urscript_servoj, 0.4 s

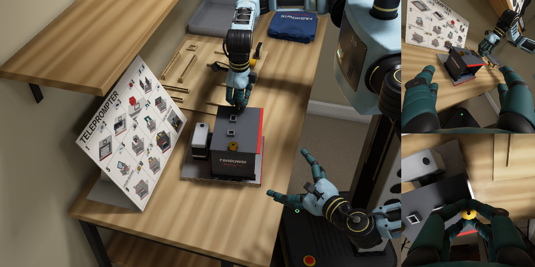R joints 81 29 -83 108 83 -95 -163, 411 -53 176, 0 0 -100, -47 -88 0, 0, tips 19 -6 130, 19 7 131, -19 8 131, -19 -5 131. L joints 87 124 -120 125 -13 54 -173, 314 292 214, 48 -85 -20, -68 -51 53, 112, tips 19 66 131, 19 -66 131, -19 -66 131, -19 66 131. Torso joints 703. Base. Camera 521 958 1024, 1 -72 -69, -100 3 -5
servoj([1.4151, 0.5092, -1.4533, 1.8880, 1.4553, -1.6540, -2.8527]) # right
rq_move(255) # right
set_thumb([0.019, -0.006, 0.130]) # right
set_index([0.019, 0.007, 0.131]) # right
set_middle([-0.019, 0.008, 0.131]) # right
set_ring([-0.019, -0.005, 0.131]) # right
servoj([1.5166, 2.1588, -2.0895, 2.1836, -0.2255, 0.9401, -3.0122]) # left
rq_move(0) # left
set_thumb([0.019, 0.066, 0.131]) # left
set_index([0.019, -0.066, 0.131]) # left
set_middle([-0.019, -0.066, 0.131]) # left
set_ring([-0.019, 0.066, 0.131]) # left
set_torso([0.703])
set_base([0.000, 0.000, 0.0000])

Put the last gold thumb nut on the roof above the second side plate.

servoj([1.3995, 0.5134, -1.4682, 1.8944, 1.4307, -1.6319, -2.9462]) # right
set_thumb([0.019, -0.004, 0.129]) # right
set_index([0.019, 0.003, 0.128]) # right
set_middle([-0.019, 0.004, 0.129]) # right
set_ring([-0.019, 0.000, 0.129]) # right
set_ring([-0.019, 0.065, 0.131]) # left
set_base([0.000, 0.000, 0.0002])
